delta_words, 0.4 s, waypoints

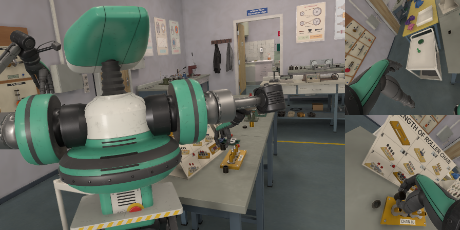R 215 457 1264, -1 100 1, -77 -2 64, 21, tips 16 29 124, 24 64 125, 6 65 124, -10 42 56, -22 41 51. L -509 96 1042, 0 100 0, 17 0 -99, 96, tips 15 12 123, 21 -106 124, 4 -106 125, -13 -107 122, -28 -104 102. Base. Camera 584, -2 22 98, 100 9 0

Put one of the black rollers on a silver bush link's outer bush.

R right 42 down 30 away 26 ccw 1 tipright 1 close 15t501512497i499494498m500495498r500500500l500500500 L right 0 B500500500
